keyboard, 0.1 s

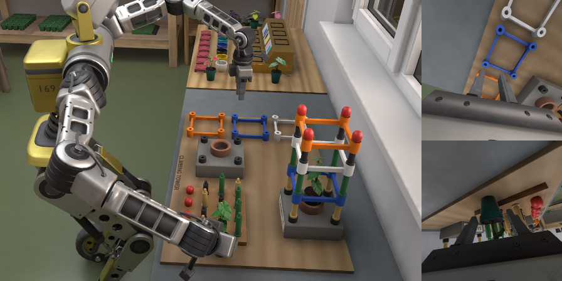R 44 793 738, 27 71 65, -92 0 39, 64. L 124 713 1361, 0 100 0, 14 0 -99, 30. Base. Camera 854, 1 56 83, 100 -3 0

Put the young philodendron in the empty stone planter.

R> x3
